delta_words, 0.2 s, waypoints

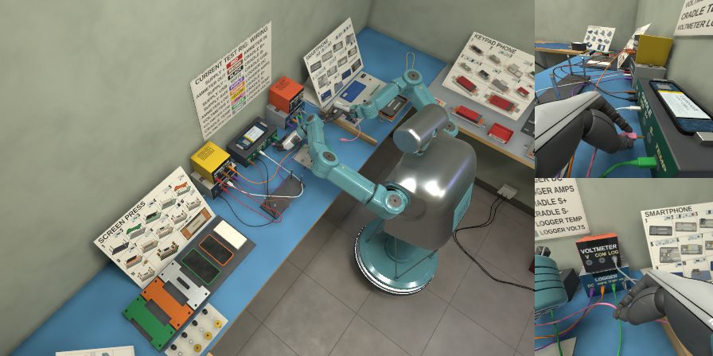R 278 1375 1197, -69 67 -27, -36 0 93, 0, tips 16 41 125, 17 51 125, 6 45 63. L 32 1429 1087, -65 69 32, 39 -6 92, 0, tips 9 -33 125, 17 -53 126, 6 -44 66. Base. Camera 1474, -1 85 53, 100 1 0

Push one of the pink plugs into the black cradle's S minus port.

R right 0t500513495i502487495m500500500 L right 0 tipaway 0 open 1t504492498i501507498m500500500 B500500500
